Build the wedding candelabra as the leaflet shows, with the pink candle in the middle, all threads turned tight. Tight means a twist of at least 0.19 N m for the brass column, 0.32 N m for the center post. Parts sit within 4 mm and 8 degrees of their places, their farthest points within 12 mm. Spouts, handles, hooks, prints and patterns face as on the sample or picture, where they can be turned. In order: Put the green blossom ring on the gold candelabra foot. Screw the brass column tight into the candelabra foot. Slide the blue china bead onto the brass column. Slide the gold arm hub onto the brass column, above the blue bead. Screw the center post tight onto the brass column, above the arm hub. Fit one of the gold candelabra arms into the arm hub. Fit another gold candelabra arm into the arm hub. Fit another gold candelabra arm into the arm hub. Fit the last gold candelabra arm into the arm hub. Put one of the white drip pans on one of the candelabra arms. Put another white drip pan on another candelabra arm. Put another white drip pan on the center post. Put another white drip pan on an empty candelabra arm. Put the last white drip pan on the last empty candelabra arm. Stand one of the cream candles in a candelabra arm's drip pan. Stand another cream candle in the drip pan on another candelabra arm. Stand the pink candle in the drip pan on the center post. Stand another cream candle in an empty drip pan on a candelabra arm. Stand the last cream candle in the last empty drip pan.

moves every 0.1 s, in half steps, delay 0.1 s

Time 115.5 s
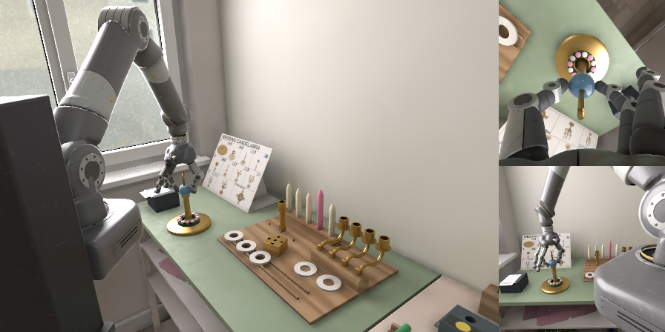C519 R430620546500600497404501527046t500464676i530599675m500534678r470595676e421484476

Rt500495500i500519488m500505500r500517491
Ri500519487r500519488
Ri500513490m500502500r500516489
Rr500512490
Ri500505496r500508494
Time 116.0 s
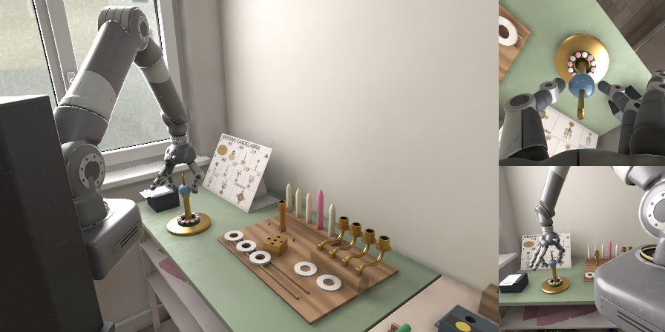C519 R430620545500600497404501527058t500458675i530618663m500539678r470616664e421484476

hold
Ri500505496r500505496
hold
R500496500r500502498
R500478500i500502498
